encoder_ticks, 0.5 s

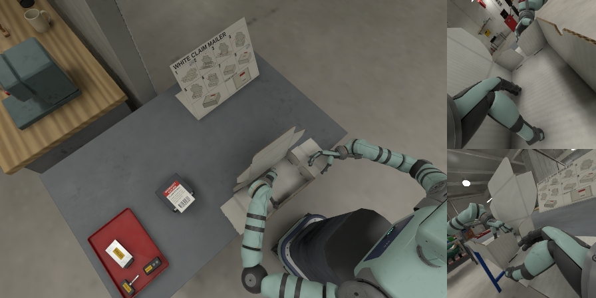R joints 14 44 -17 114 115 -43 22, 427 -107 839, -21 93 -31, 96 26 11, 47, tips 12 9 105, 18 69 105, 4 69 105. L joints 59 48 -45 98 100 -72 -4, 523 94 813, 2 -3 -100, -28 96 -3, 81, tips 14 7 102, 18 -89 104, 4 -89 106. Torso joints 175. Base. Camera 462 416 1887, 27 -24 -93, -65 -76 0
2204,2544,1853,3347,3354,1555,2299,47,12,9,105,18,69,105,4,69,105,2715,2593,1538,3166,3190,1224,2000,81,14,7,102,18,-89,104,4,-89,106,175,0,0,2048

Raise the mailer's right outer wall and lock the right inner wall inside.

2206,2545,1855,3345,3358,1552,2299,47,12,9,105,17,68,105,4,69,105,2713,2583,1527,3151,3184,1220,1996,73,17,7,102,18,-89,104,4,-91,105,174,0,0,2048
